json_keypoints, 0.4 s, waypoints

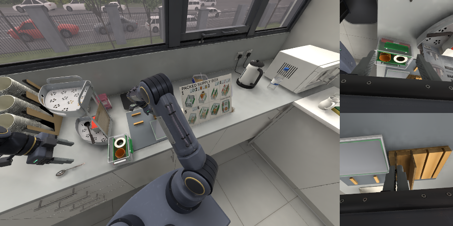R 550 -266 71, -8 -40 -91, 97 -22 1, 3. L 464 203 195, -5 -42 -91, 99 -12 0, 80. Base. Head -35 49. Camera 37 -45 696, 54 -38 -75, -58 -81 0
{"right": {"points": [559.7, -217.7, 180.3, 538.5, -263.6, 70.8, 560.6, -268.7, 71.1]}, "left": {"points": [470.6, 252.8, 303.4, 514.0, 196.5, 194.6, 414.7, 208.6, 194.7]}, "base": [0.0, 0.0, 0.000], "head": [-0.619, 0.850]}

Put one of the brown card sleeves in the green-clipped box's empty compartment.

{"right": {"points": [555.0, -211.4, 245.4, 535.9, -257.0, 135.6, 555.6, -260.8, 135.6]}, "left": {"points": [470.6, 253.0, 303.4, 514.0, 196.7, 194.5, 414.7, 208.8, 194.7]}}
